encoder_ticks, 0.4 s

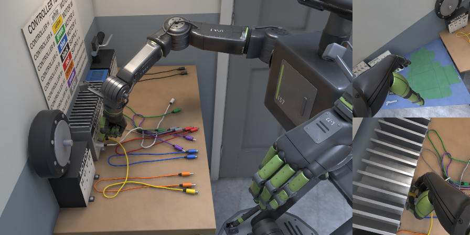R joints 96 30 -110 72 -95 75 -14, 626 -213 906, 47 36 -81, -32 -78 -53, 1, tips 16 35 105, 19 57 107, 7 45 63, -10 43 56, -22 42 51. L joints 23 119 18 118 116 -79 34, 327 335 1233, 0 0 -100, -100 0 0, 96, tips 15 12 123, 21 -106 124, 4 -106 125, -13 -107 122, -28 -104 102. Torso joints 403. Base. Camera 579 612 1634, -19 -76 -63, -96 26 -2
3139,2387,796,2862,966,2897,1885,1,16,35,105,19,57,107,7,45,63,-10,43,56,-22,42,51,2312,3403,2252,3391,3370,1150,2431,96,15,12,123,21,-106,124,4,-106,125,-13,-107,122,-28,-104,102,403,0,0,2048

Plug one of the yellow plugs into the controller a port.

3132,2366,803,2807,980,2904,1865,0,21,54,94,24,38,93,7,45,63,-10,44,56,-21,42,51,2307,3404,2253,3390,3370,1153,2431,96,15,12,123,21,-106,124,4,-106,125,-13,-107,122,-28,-104,102,403,0,0,2048
